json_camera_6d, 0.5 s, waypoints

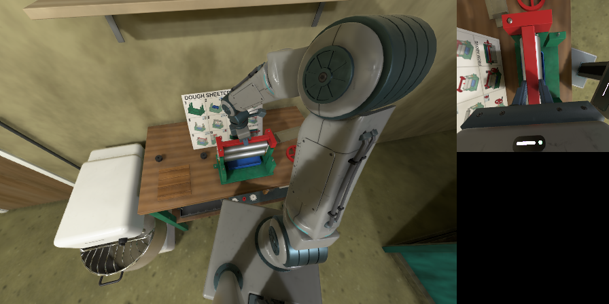R 76 -52 685, 25 49 83, 20 81 -54, 23. Base. Head 11 56. Camera 734, 0 -55 -83
{"arm": {"position": [0.076, -0.052, 0.685], "rotation": [0.946, -0.306, -0.105, 0.203, 0.814, -0.545], "gripper": 0.023}, "base": [0.000, 0.000, 0.000], "head": [0.198, 0.983]}

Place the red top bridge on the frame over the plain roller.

{"arm": {"position": [0.076, -0.046, 0.694], "rotation": [0.944, -0.311, -0.113, 0.205, 0.817, -0.539], "gripper": 0.013}, "base": [0.000, 0.000, 0.000], "head": [0.198, 0.983]}
